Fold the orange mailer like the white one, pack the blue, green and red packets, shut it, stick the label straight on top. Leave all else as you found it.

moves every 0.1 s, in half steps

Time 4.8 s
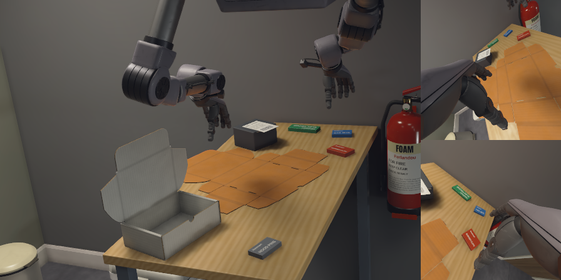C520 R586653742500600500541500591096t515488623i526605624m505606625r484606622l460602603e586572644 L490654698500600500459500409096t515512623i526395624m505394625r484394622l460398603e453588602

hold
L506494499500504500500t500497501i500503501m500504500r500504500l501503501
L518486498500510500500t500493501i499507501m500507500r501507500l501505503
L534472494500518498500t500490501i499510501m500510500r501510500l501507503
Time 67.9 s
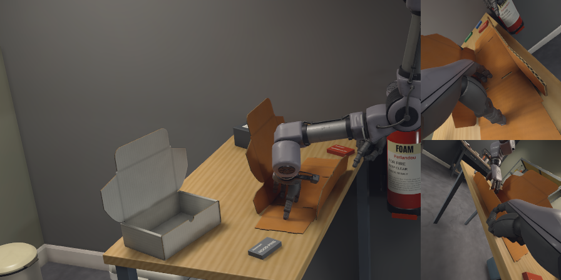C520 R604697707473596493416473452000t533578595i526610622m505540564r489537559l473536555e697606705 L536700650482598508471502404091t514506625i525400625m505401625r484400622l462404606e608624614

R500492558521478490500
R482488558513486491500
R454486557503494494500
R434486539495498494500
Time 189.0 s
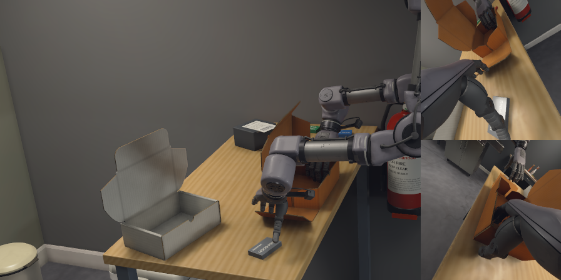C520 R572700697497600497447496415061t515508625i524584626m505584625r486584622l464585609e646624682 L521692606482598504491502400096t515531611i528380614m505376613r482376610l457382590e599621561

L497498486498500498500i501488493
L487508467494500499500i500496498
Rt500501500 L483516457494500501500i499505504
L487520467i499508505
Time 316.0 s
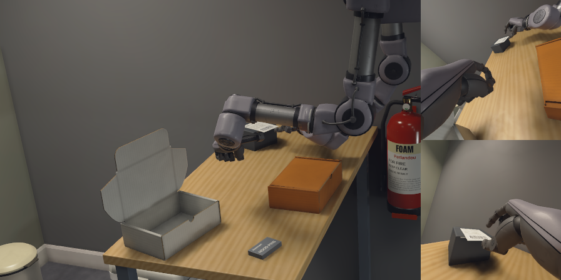C520 R540680772445554564504426567017t515524624i522569626m505544575r489540566l473538560e628624717 L501673667504597522513521403000t532422594i526390621m505460564r489462559l473464554e577624616

R491532511
R486516518
R484506520
R484502518
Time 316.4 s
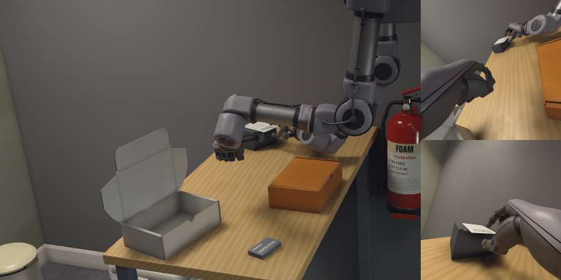C520 R537684776445554564505426567017t515524624i522569626m505544575r489540566l473538560e622625721 L501673667505597522513521403000t532422594i526390621m505460564r489462559l473464554e577624616

R487500513
R493500509
hold
R500500500
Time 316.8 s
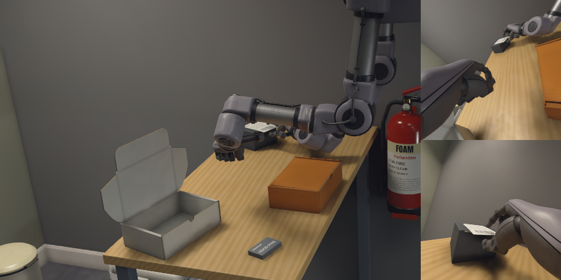C520 R535684778445554564505426567017t515524624i522569626m505544575r489540566l473538560e620625723 L501673667505597522513521403000t532422594i526390621m505460564r489462559l473464554e577624616

hold
Rt500502500i500498500
Rt500505500i499495500
Rt500505500
Rt500505500i499495500
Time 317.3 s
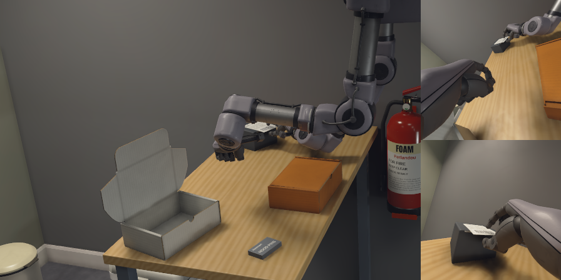C520 R535684778445554564505426567011t515528624i522564626m505544575r489540566l473538560e620625723 L501673667505597522513521403000t532422594i526390621m505460564r489462559l473464554e577624616

Rt500504500i499494500
Rt500504500i499494500
Rt500504500i499494500
Rt500504500i499494500
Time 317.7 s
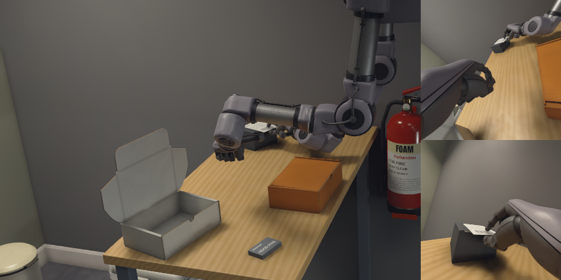C520 R535684777445554564505426567002t515533624i521558626m505544575r489540566l473538560e620625723 L501673667505597522513521403000t532422594i526390621m505460564r489462559l473464554e577624616

Rt500504500i499494500
Rt500505500i500494499
Rt500505500
Rt500502499i499496498
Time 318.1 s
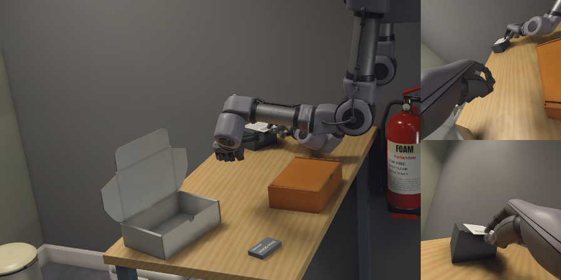C520 R535684777445554564505426567000t515537625i521552626m505544575r489540566l473538560e620625723 L501673667505597522513521403000t532422594i526390621m505460564r489462559l473464554e577624616

Rt501506497i499492497m500500498r500500498l500500498
Rt502510496i499488495m500500497r500500497
Rt502511496i499488495m500500497r500500497l500500497
Rm500500497r500500497
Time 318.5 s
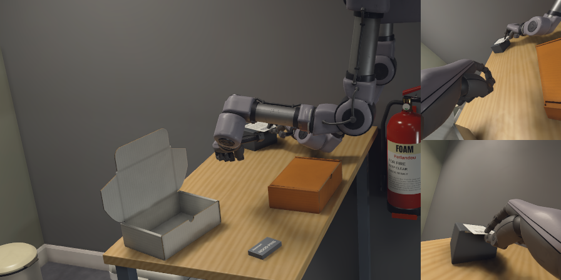C520 R535684778445554564505426567000t515538624i521551625m505544572r489540564l473538558e620625723 L501673667505597522513521403000t532422594i526390621m505460564r489462559l473464554e577624616

Rm500500497r500500497l500500498
Rm500500497r500500497l500500498
Rm500500497r500500497l500500498
hold
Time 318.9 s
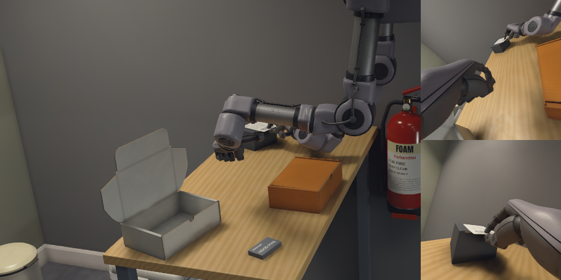C520 R535684778445554564505426567000t515538624i521551625m505544567r489540559l473538555e620625723 L501673667505597522513522403000t532422594i526390621m505460564r489462559l473464554e577624616

Rm500500497r500501497l500501498
R500500498
R500488500m500500497r500501498l500501498
R498474502
R496462504m500501498r500501499l500501498
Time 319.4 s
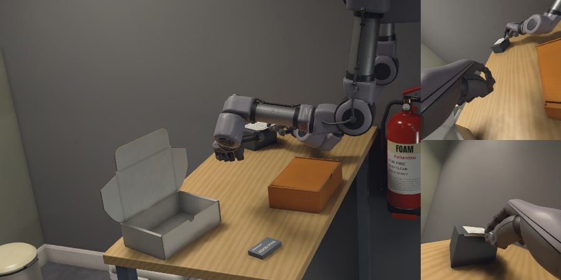C520 R535681778445554564505426567000t515540623i521550625m505544564r488542557l473539552e622625722 L501673667505597522513522403000t532422594i526390621m505460564r489462559l473464554e577624616

R495456507
R491456511
R486456516t501506498i499492497r500501500l500501499
R482458518t501504499i499494498l500501500
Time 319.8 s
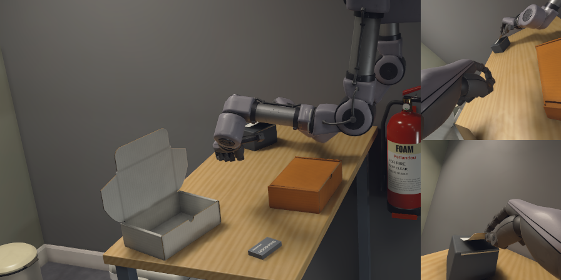C520 R533672780445555563504426567000t515540623i521549625m505545563r488543556l472540551e626625721 L501673667505597522513521403000t532422594i526390621m505460564r489462559l473464554e577624616

R482462520
R480464522t502505498
R480464524
R484460520
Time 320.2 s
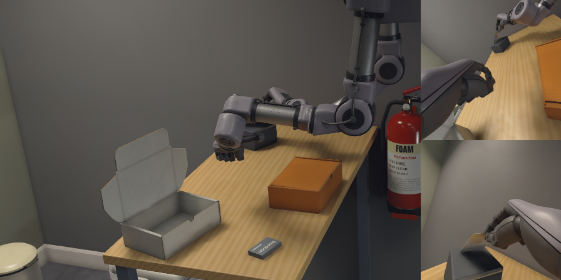C520 R529664785445554564504426567000t515539623i521549625m505545563r488543556l472540551e626625722 L501673667505597522513522403000t532422594i526390621m505460564r489462559l473464554e577624616

R489458511
R494456505t502506498i500493497
R498454502
R500460500t502507498
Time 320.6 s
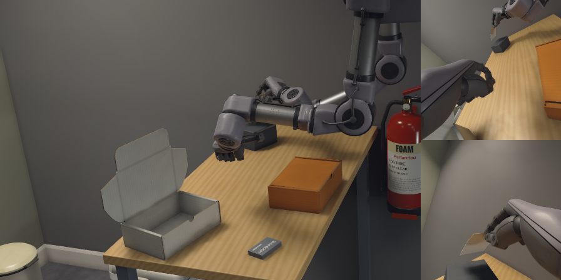C520 R527654787445554563504426567000t515539623i521549625m505545563r488543556l472540551e628625722 L501673667505597522513521403000t532422594i526390621m505460564r489462559l473464554e577624616

R502468500
R500482500
hold
Rt502507498i500492497
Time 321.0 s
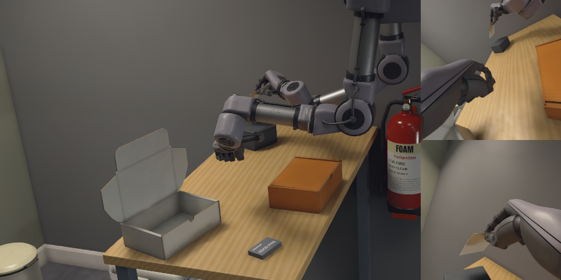C520 R527650787445554564504426567000t515540623i521549625m505545563r488543556l472540551e629625721 L501673667505597522513521403000t532422594i526390621m505460564r489462559l473464554e577624616

R500500500t502508498
R500498500500498500500i499491496
R498486498498492496500t502509497
R495470494495484494500i499490496
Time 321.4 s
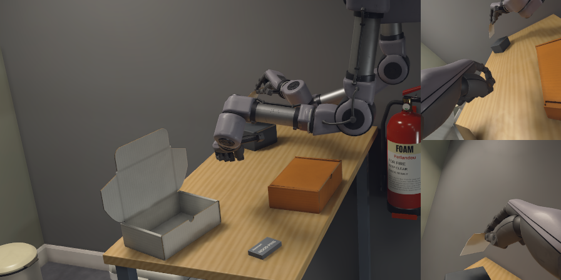C520 R527649786444555562502426568000t514540623i521549625m505545563r488543556l472540551e630625721 L501673667505597522513521403000t532422594i526390621m505460564r489462559l473464554e577624616

R493456491493474493500
R491446487491466491500
R486444483491464493500
R486448481491464493500
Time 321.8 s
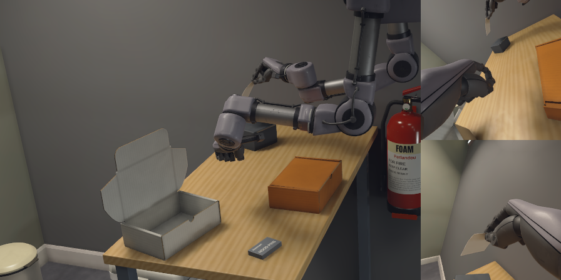C520 R524638783435562544482431570000t514540623i521549625m505545563r488543556l472540551e637624722 L501673667505597522513522403000t532422594i526390621m505460564r489462559l473464554e577624616

R486456477493464495500
R483462476494464497500
R485472475494470497500
R487478475496474498500
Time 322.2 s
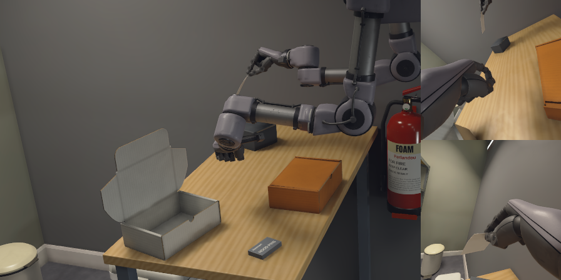C520 R521630777429566523462436567000t514540623i521549625m505545563r488543556l472540551e638623719 L501673667505597522513522403000t532422594i526390621m505460564r489462559l473464554e577624616

R487486475498474498500
R483490472498470498500
R480494464496468500500
R479500456496464500500
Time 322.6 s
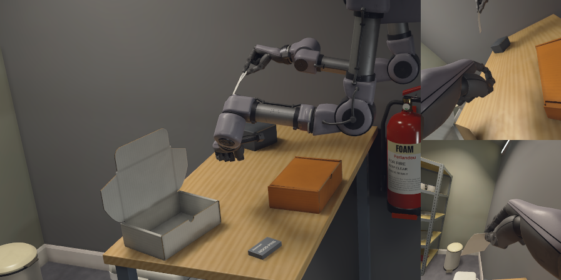C520 R517627770426567505448437558000t514540623i521549625m505545563r488543556l472540551e635623715 L501673667505597522513521403000t532422594i526390621m505460564r489462559l473464554e577624616

R477506452498462500500
R475510448500462502500
R476516446500462504500
R476522444498460504500
